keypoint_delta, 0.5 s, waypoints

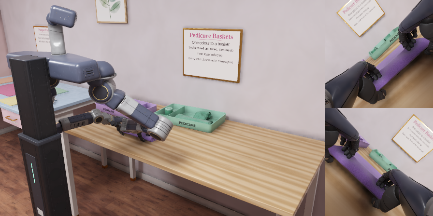R -116 725 1600, 22 92 34, 42 -40 81, 36, tips 15 21 124, 21 72 126, 4 72 126, -12 73 121, -27 75 109. L -243 725 1699, 27 92 29, -69 40 -61, 36, tips 15 -21 124, 21 -73 125, 4 -73 125, -12 -73 122, -28 -74 109. Base. Camera 751, -1 32 95, 100 2 0

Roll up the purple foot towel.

R503502504507492514492506485t500509500i500489500m500489500r500491500l500490500 L503501503510494510488507490t500492500i500510500m500510500r500510500l500510500 B500500500
